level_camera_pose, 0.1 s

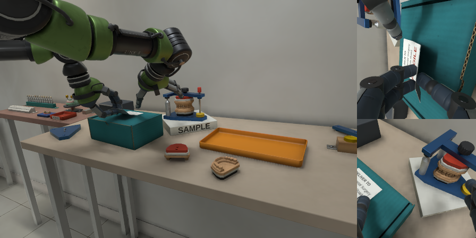R -74 150 756, 3 64 77, 97 -20 13, 126, tips 0 -75 146, 12 74 147, -12 74 146. L -222 173 740, 43 64 64, -36 77 -53, 0, tips 0 8 146, 12 -7 147, -12 -6 147. Base. Camera 287, -2 29 96, 100 6 0
R481538439503564577597480513126t500500500i500500500m500500500 L444543435543564564464577447000t500500500i500500500m500500500 B500500500

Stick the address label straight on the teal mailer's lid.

R474540445t500499499i500499500 L444545434542567561463574444000t500497499i500502499m500503499
